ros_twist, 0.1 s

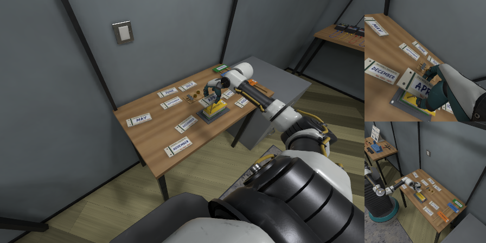R 477 -516 143, 0 0 -100, 100 7 0, 52, tips 15 13 124, 24 80 125, 6 80 125, -10 42 57, -22 42 52. Base. Head -34 49. Camera 76 -39 661, 52 -37 -77, -56 -83 2

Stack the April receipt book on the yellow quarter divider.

twist: {linear: {x: 0.012, y: -0.105, z: 0.033}, angular: {x: 0.00, y: 0.00, z: 0.00}}
gripper: {position: 0.037}
thumb: {thumb_x: 0.000, thumb_y: 0.000, thumb_z: 0.000}
index: {index_x: 0.000, index_y: 0.000, index_z: 0.000}
middle: {middle_x: 0.000, middle_y: 0.000, middle_z: 0.000}
ring: {ring_x: 0.000, ring_y: 0.000, ring_z: 0.000}
little: {little_x: 0.000, little_y: 0.000, little_z: 0.000}
cmd_vel: {linear: {x: 0.000, y: 0.000}, angular: {z: 0.00}}
head: {pan: 0.00, tilt: 0.00}
